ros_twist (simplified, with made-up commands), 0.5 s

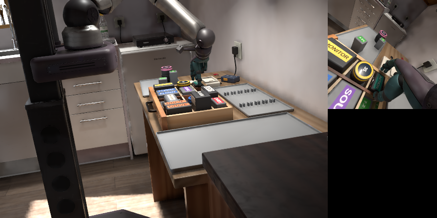R 515 235 831, 1 8 -100, 7 99 8, 67, tips 15 6 124, 24 87 125, 6 88 125, -10 40 66, -21 39 59. Base. Camera 68 -1181 1195, 19 93 -31, 97 -23 -10

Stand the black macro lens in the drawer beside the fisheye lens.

twist: {linear: {x: 0.000, y: -0.002, z: 0.018}, angular: {x: 0.00, y: 0.00, z: 0.00}}
gripper: {position: 0.066}
thumb: {thumb_x: 0.000, thumb_y: 0.000, thumb_z: 0.000}
index: {index_x: 0.000, index_y: 0.000, index_z: 0.000}
middle: {middle_x: 0.000, middle_y: 0.000, middle_z: 0.000}
ring: {ring_x: 0.000, ring_y: 0.000, ring_z: 0.000}
little: {little_x: 0.000, little_y: 0.000, little_z: 0.000}
cmd_vel: {linear: {x: 0.000, y: 0.000}, angular: {z: 0.000}}
